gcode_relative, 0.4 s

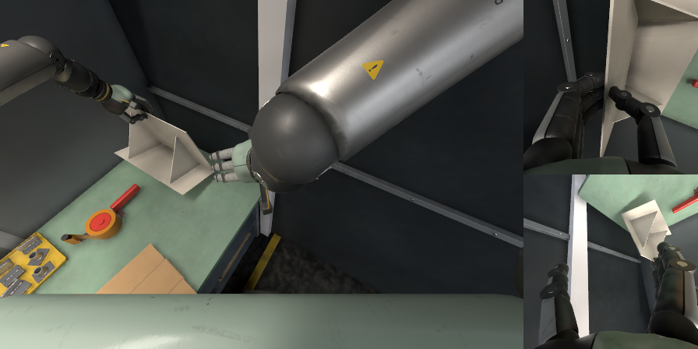R 425 35 447, 61 25 -75, -32 95 5, 126, tips 0 -75 145, 23 74 147, 0 74 147, -23 74 147. L 735 427 323, 43 -26 -87, -75 44 -50, 0, tips 0 5 142, 23 -9 146, 0 -9 146, -23 -9 146. Base. Head 0 55. Camera 128 3 819, 57 0 -82, 0 -100 0

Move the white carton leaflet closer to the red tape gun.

T1 G91 G1 X-0.1 Y0.1 Z0.1
T2 G91 G1 X10.4 Y10.5 Z-30.0 A0.3 B-0.1 C0.3 S0.0
T2 M100 (thumb) 0.0 1.2 1.2
